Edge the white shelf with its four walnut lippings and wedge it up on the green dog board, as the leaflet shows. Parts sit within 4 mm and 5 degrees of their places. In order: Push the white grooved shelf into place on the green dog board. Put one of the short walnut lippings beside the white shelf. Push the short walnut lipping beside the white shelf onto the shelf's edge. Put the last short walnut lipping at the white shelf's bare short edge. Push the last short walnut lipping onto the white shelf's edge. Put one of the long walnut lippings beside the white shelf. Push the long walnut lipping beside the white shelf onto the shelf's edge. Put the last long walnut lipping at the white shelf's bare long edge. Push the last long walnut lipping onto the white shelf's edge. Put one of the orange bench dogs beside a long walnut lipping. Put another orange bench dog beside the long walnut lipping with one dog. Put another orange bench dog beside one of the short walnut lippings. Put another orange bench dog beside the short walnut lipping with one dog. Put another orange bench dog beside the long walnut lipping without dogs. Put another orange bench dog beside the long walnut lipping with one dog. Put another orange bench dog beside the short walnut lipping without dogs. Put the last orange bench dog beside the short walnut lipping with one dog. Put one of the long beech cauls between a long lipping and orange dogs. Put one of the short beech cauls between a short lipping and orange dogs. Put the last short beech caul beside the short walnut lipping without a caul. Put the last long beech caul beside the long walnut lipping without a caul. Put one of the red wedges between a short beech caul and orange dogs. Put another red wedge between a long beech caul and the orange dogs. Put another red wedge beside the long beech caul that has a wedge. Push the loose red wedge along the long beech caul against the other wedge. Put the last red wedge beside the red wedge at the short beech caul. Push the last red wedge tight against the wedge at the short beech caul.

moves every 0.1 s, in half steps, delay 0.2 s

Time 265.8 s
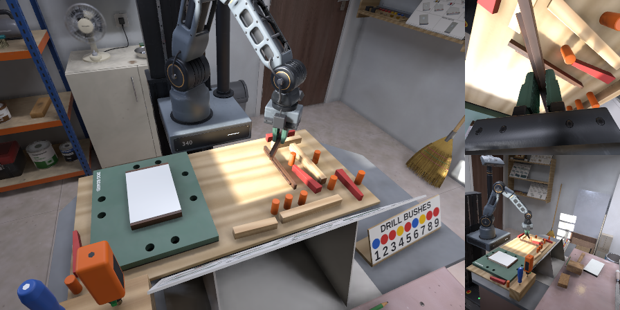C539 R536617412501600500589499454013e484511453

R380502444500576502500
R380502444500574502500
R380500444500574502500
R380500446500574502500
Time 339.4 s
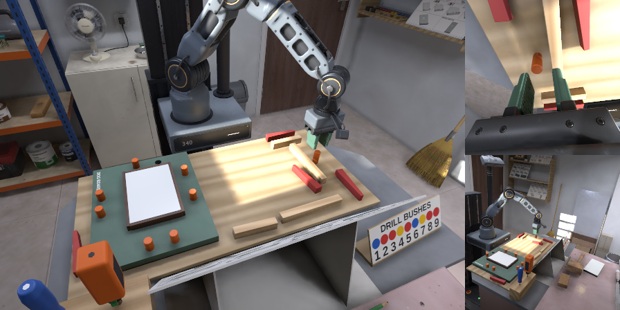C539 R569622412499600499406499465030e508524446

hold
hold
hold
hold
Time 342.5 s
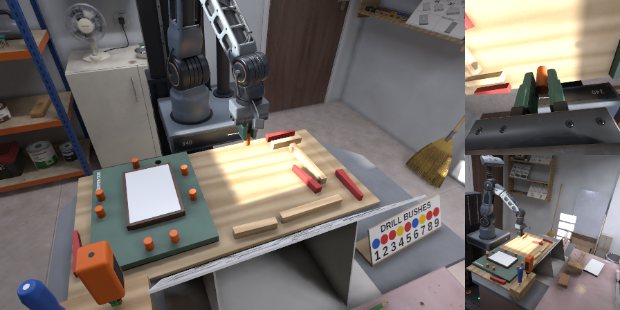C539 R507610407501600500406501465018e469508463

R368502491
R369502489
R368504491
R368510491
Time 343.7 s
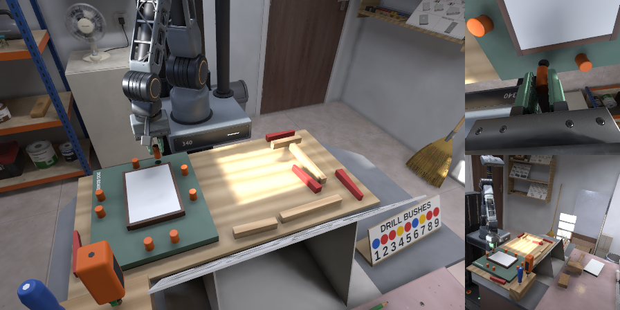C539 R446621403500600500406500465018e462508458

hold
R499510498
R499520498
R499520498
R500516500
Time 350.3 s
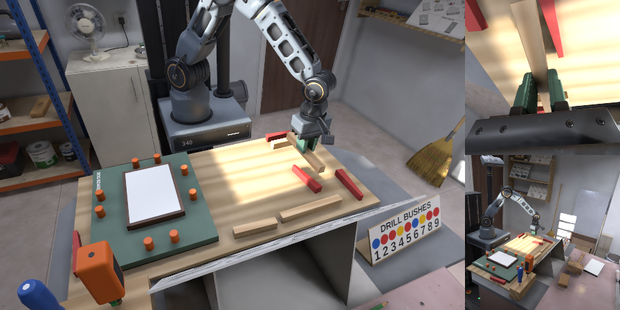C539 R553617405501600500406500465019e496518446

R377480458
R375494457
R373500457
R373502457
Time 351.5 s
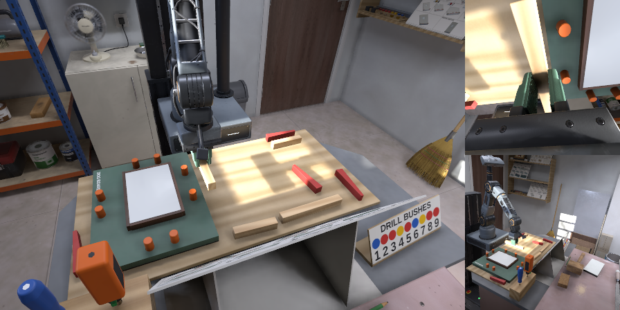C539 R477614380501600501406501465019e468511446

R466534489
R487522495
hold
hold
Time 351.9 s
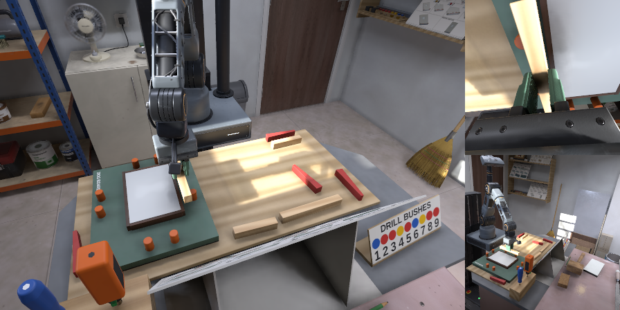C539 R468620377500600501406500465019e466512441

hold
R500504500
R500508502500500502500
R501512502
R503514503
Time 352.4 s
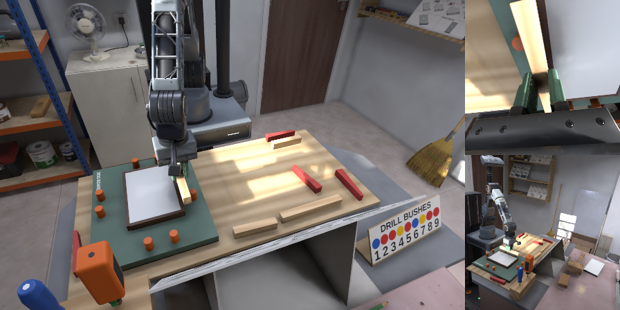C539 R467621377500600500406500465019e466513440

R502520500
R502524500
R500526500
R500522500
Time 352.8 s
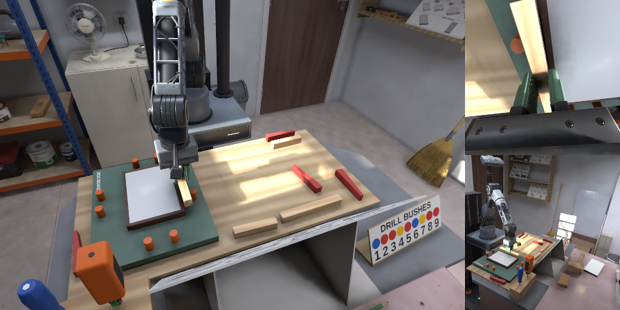C539 R468624377499600500406499465019e466514437

R500512500
R500504500500500500514
R500502500500500500505
hold
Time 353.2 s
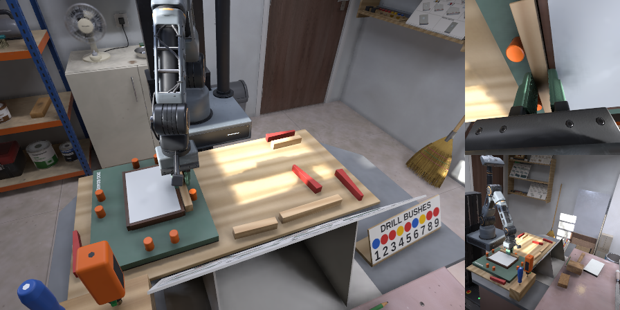C539 R468628377499600500406499465019e466515435

hold
hold
R500500500
hold
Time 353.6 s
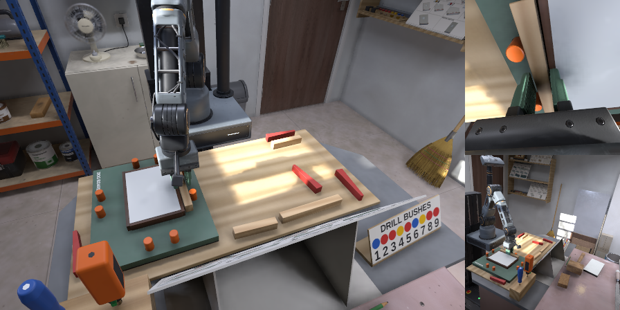C539 R468628377499600500406499465024e466515435

hold
R500482500
R503464503500498500500
R519456513498490500500
R540460529500478500500
R568470548500462500500
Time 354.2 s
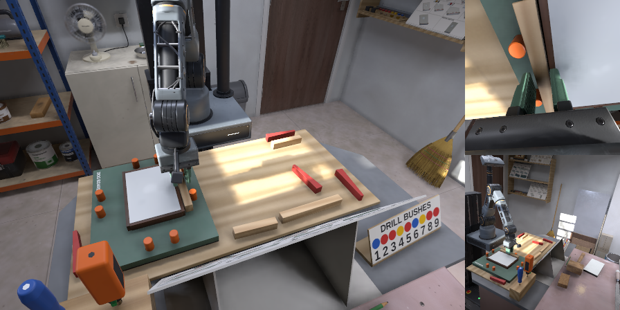C539 R468624378499600500407499464024e466514438

R591480565500448500507
R603488574500442500500
R607494575500440500500
R607498575502440499500
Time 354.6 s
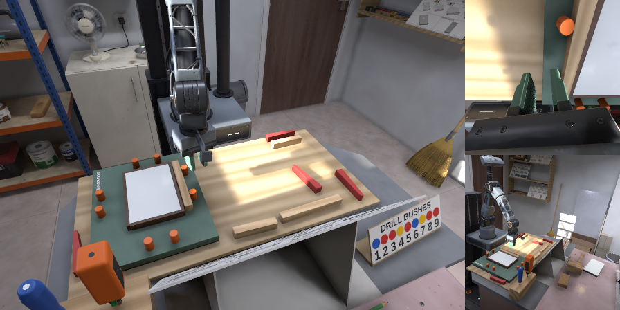C539 R484617388499600499421499438024e470509451

R606502577502440499500
R608502577500440498500
R608500577500438498500
R609500575502438499500
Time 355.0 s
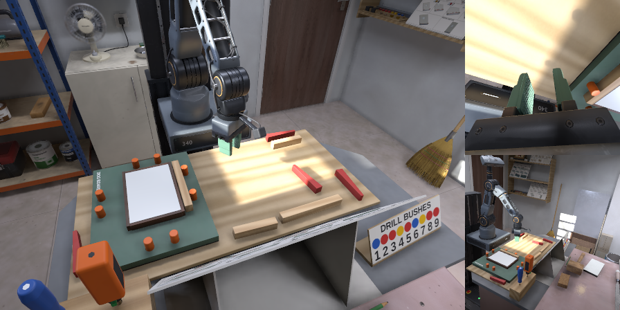C539 R507617404499600499455499411031e473509457

R609502575502440499500
R608506577502440499500
R606510577502440499500
R598518569500446498500
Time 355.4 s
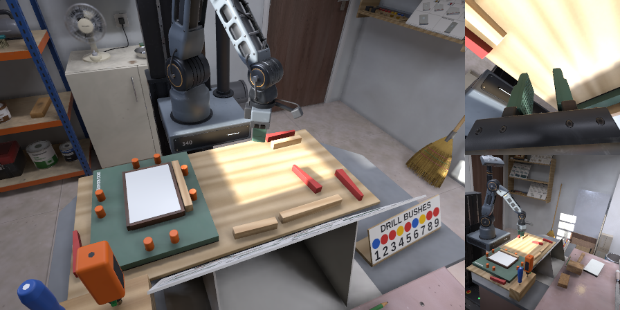C539 R526617418499600499491499400031e478509458

R584528559500454498500
R554534539502470499500
R528534518502484499500
R511522505500494498500
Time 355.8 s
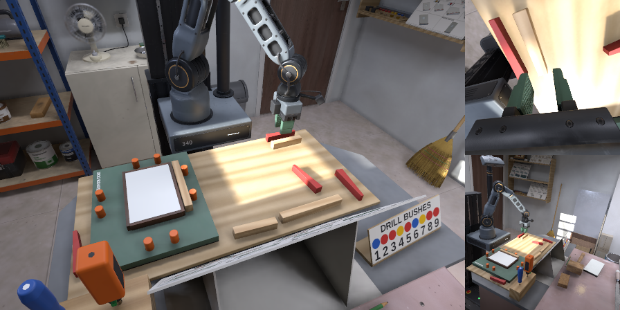C539 R548621434499600499532499405031e492513458

hold
hold
hold
R500510500
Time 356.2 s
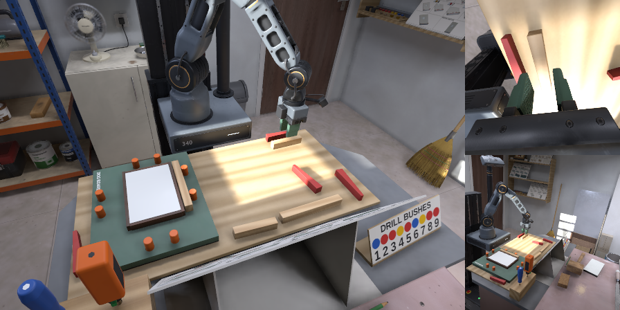C539 R550625435500600499536499407031e494514457

R500522500
R500532500
R500532500
R500524500
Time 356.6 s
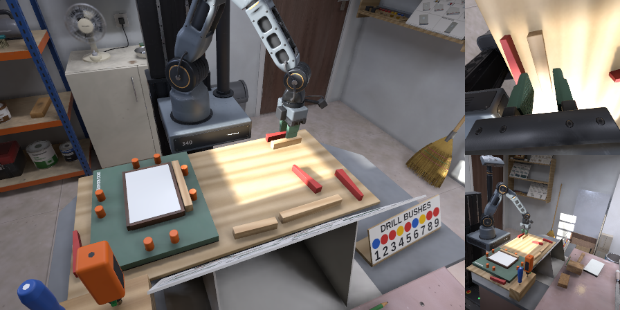C539 R550628435500600499536499407031e497515456

R500514500500500500483
R500508500
R500504500
hold
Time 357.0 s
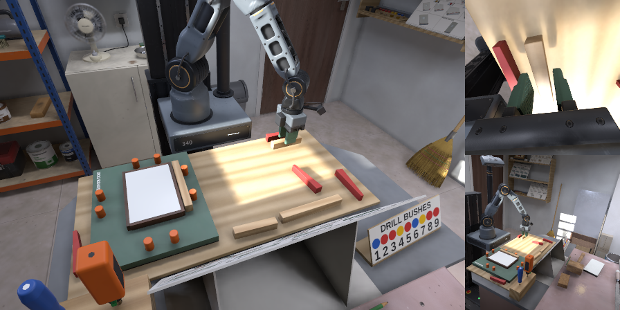C539 R550633435500600500536500407031e499517455

hold
hold
R498482500500500500494
R494460499
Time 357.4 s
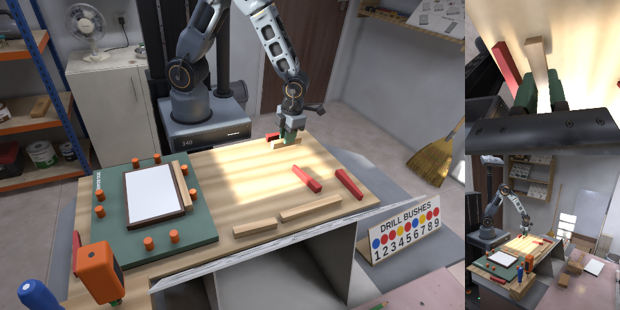C539 R550633435500600500536500407019e500517455

R479434493
R459418483
R428420473
R402436464
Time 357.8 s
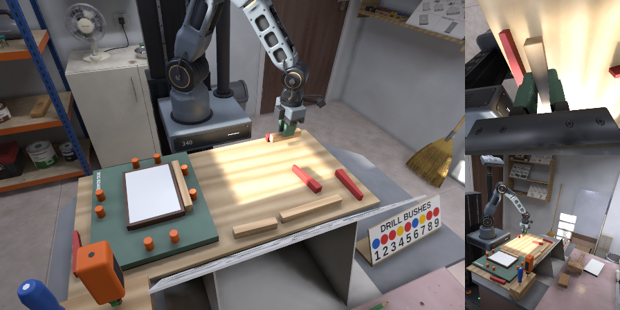C539 R548623434500600499536499407019e493514457

R387460458
R379478456
R375490455
R377496456
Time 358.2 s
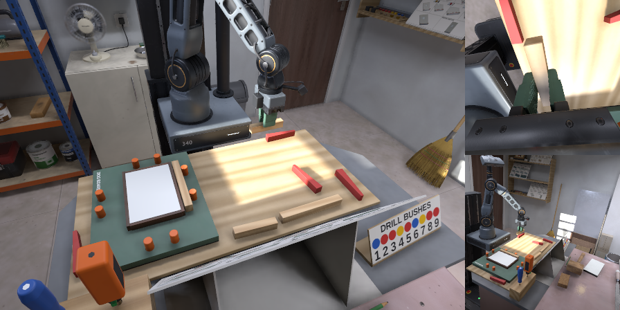C539 R524611425501600500536500407019e470508465

R392500456
R406502457
R403502450
R392500447
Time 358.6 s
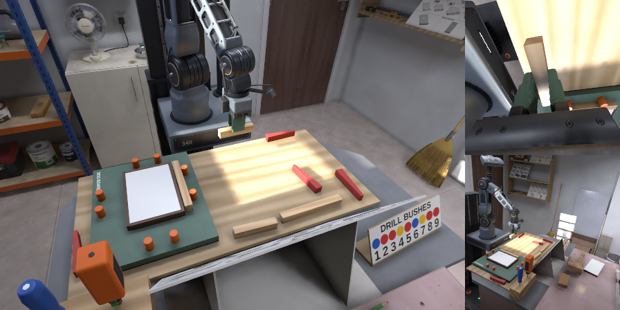C539 R501610416501600500536500407019e463507472

R381500451
R378502460
R383502472
R392504476
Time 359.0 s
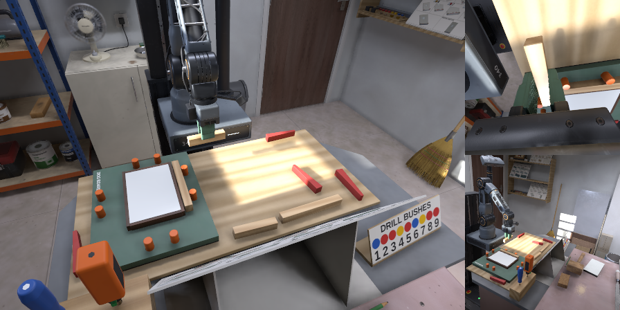C539 R481610407501600500536500407019e463507473

R392506470
R388512463
R390522461
R404532465500502502500
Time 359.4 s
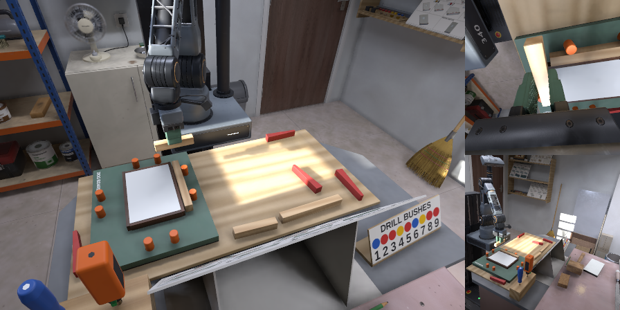C539 R458611402501600500536500407019e465507469

R436536477
R468534488
R489522495
hold
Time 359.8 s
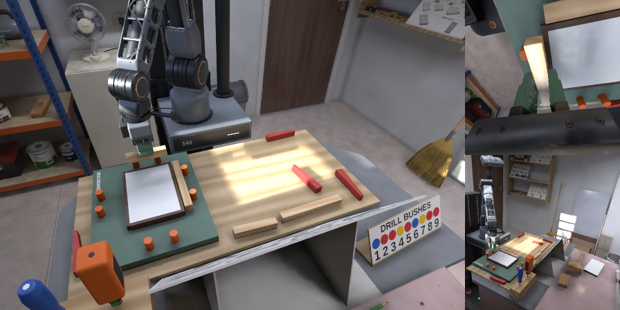C539 R441617396500600500535500406019e461508456

hold
hold
R500504500
R500510502500500502500
R499514504
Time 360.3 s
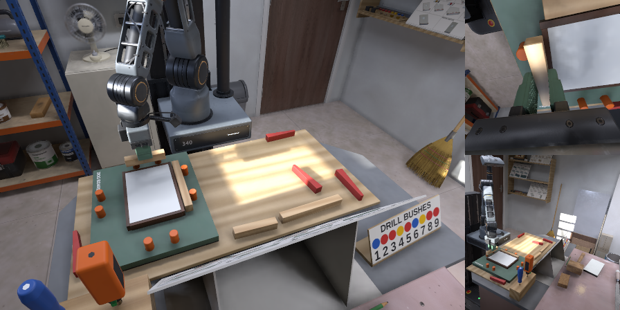C539 R440619396500600500535500406019e459509453

R501514504
R500520502
R500524502
R500524500
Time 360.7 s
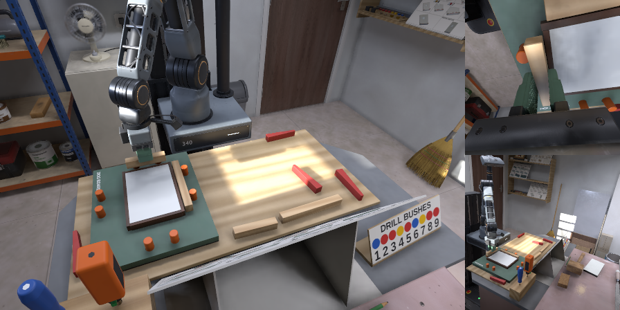C539 R440622396499600500535500406019e459510451

R500522500
R500514500
R500506500500500500514
R500500500500500500505
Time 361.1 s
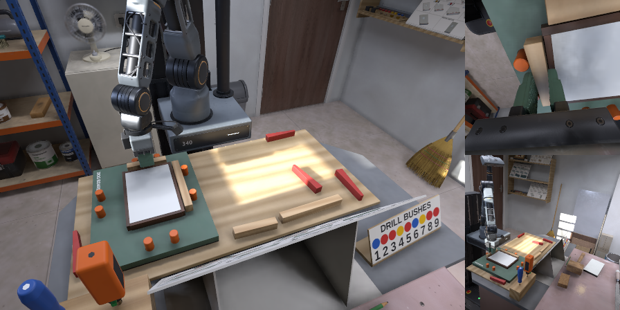C539 R440627396499600500535500406019e457511447

hold
hold
hold
hold
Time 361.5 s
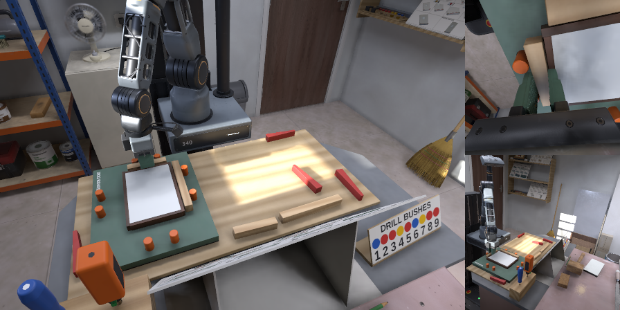C539 R440627396499600500535500406027e457511447

hold
hold
R500484500
R502468499
R515460491
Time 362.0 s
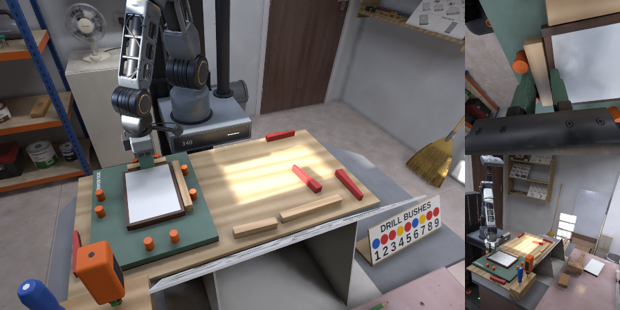C539 R440627396499600500535500406024e458510448

R534464480
R560472460500502500500
R582480445500502500507
R597490436500502500500
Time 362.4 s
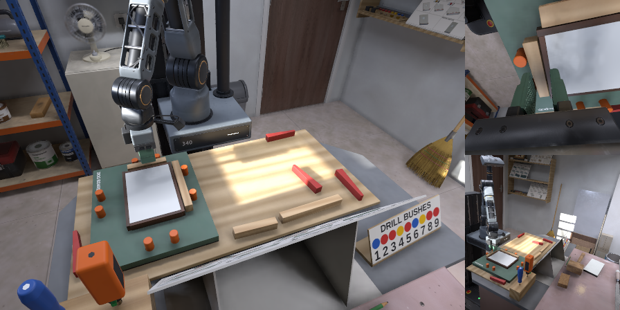C539 R443620394499600500535500406024e460509452

R601496435500502498500
R602500433500502498500
R604500432500502498500
R606500432
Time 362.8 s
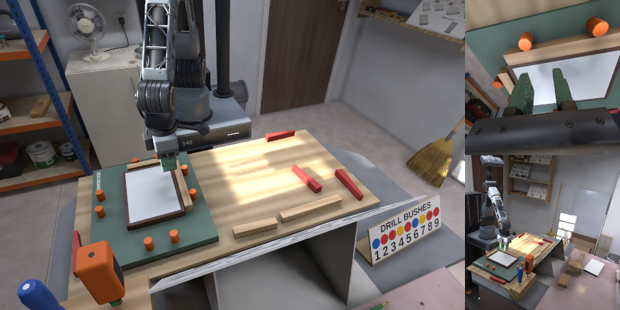C539 R462617382498600500534500406031e464511446

R606500432499504498500
R604502432
R604504432
R604506432500502498500
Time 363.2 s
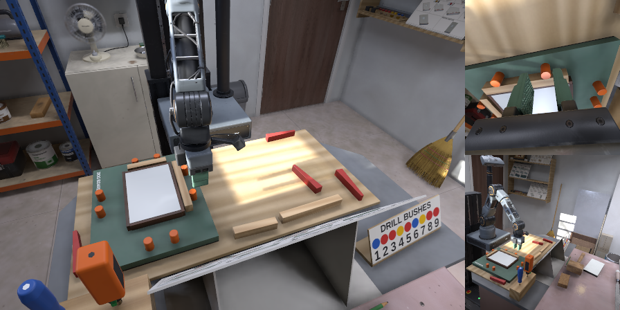C539 R487617366499600500532500405031e474517432

R602510433
R592520441
R577528450498502500500
R548532467
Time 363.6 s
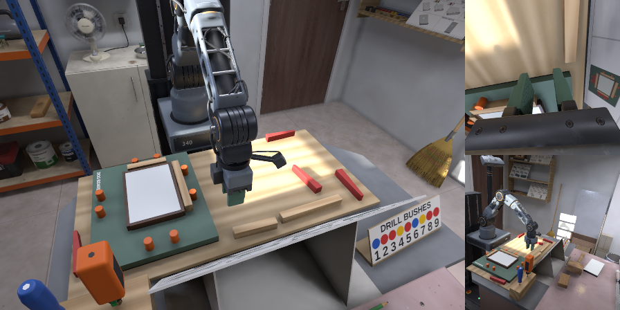C539 R508619353499600500530500405031e483527420

R523532483
R506520493
hold
hold
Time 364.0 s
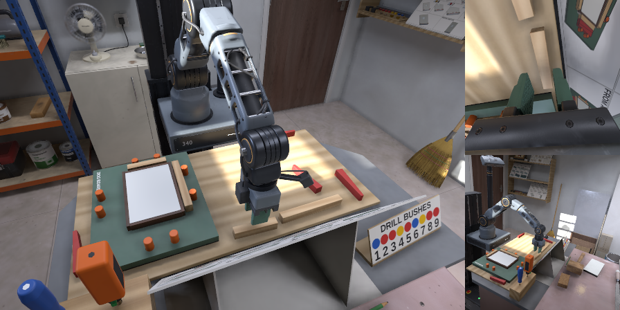C539 R517625347499600500530500404031e488533415

hold
hold
R500512500500502500500
R500524500
R500532502
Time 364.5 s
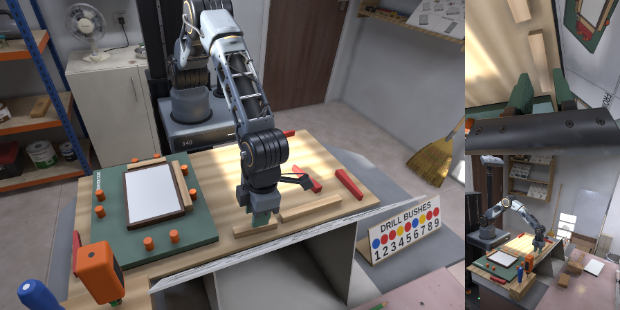C539 R517626347499600499529499404031e488533415

R500532500
R498526500
R500516500500500500483
R500508500
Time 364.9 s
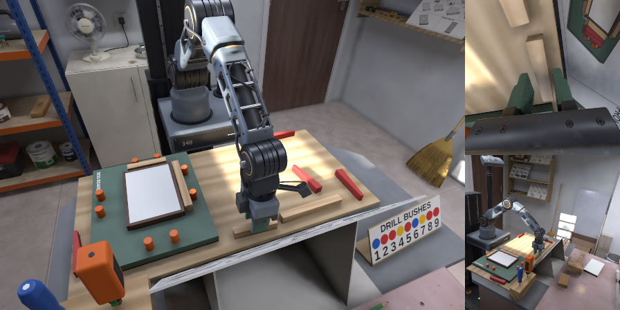C539 R517632347499600500529500404031e489536413

R500504500
R500502500
hold
hold
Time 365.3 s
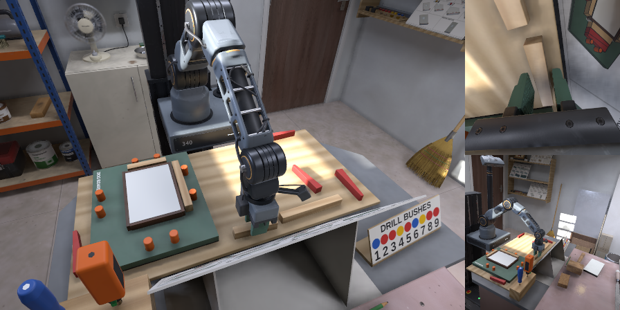C539 R517634347499600500529500404021e489536413

hold
hold
R500500500500500500494
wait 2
R498482500
R496460499
R482432499
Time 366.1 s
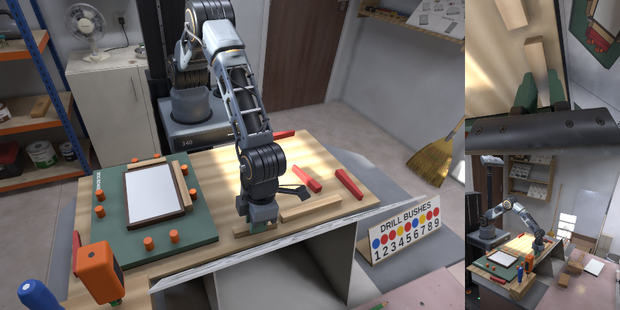C539 R517633347499600500529500404019e489536413

R461420498500498498500
R426426498
R398448496502496500500
R377472495
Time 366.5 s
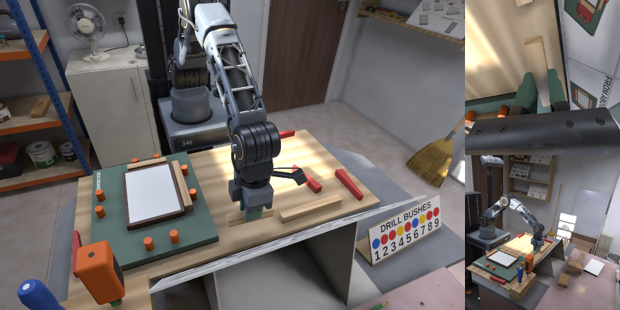C539 R508618346500600499530499405019e483528418

R370490493500496502500
R369500495500496502500
R371504496500496502500
R381510496500496502500
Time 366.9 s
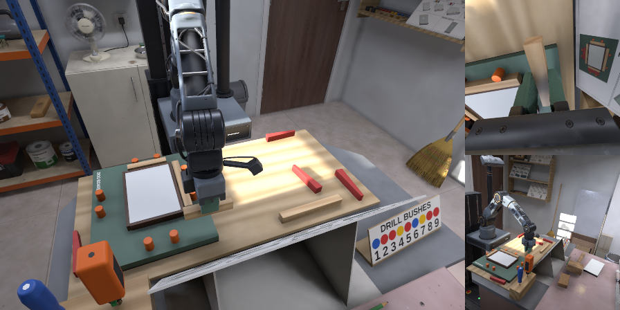C539 R485614346500600500532500405019e474525420

R396518496500496500500
R431526497
R464530497
R488518499
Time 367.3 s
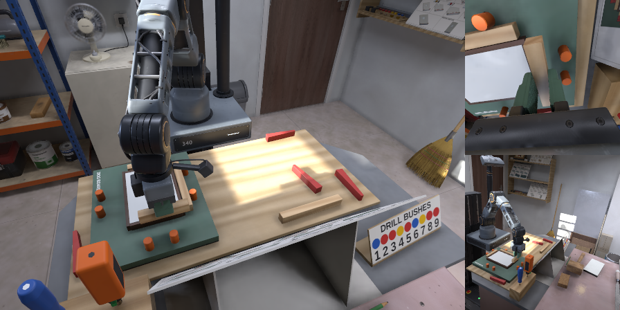C539 R462617345500600500535500406019e465524420

hold
R500500500
hold
hold
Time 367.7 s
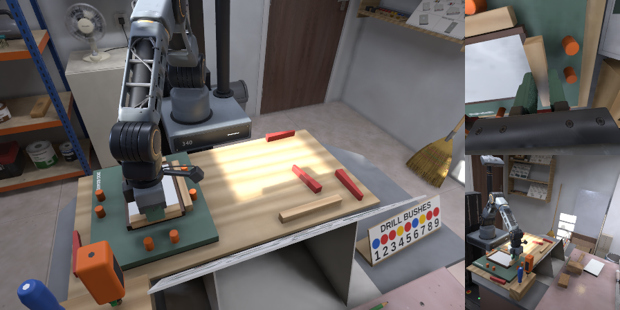C539 R459620345500600500535500406019e463526418

hold
R500518500500500502500
R500536500
R500540502
R500530502
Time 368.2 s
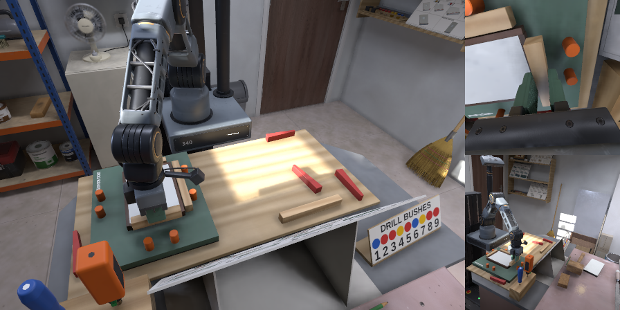C539 R459624345499600500535500406019e463527417

R497518505
R497506505
hold
R499500504500500500514
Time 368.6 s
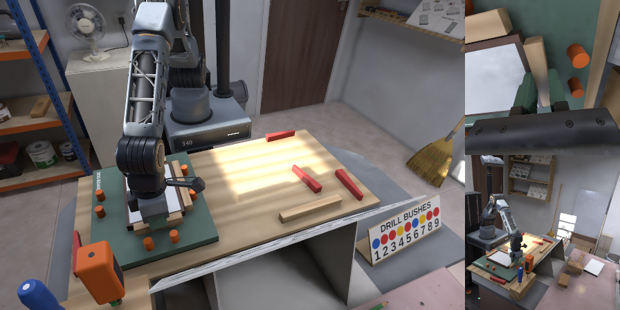C539 R459628346499600500535500406019e462528415

R500500502500500500505
hold
hold
hold
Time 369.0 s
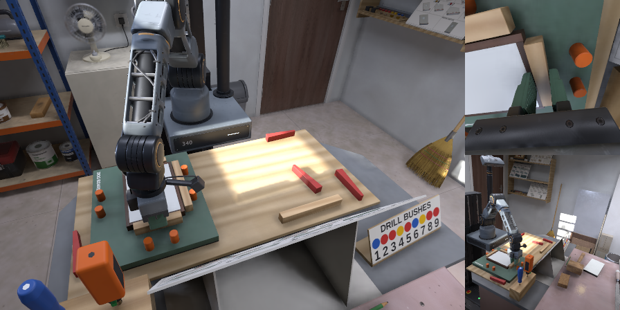C539 R459628346499600500535500406032e462528416

hold
hold
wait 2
R504484501
R512468501
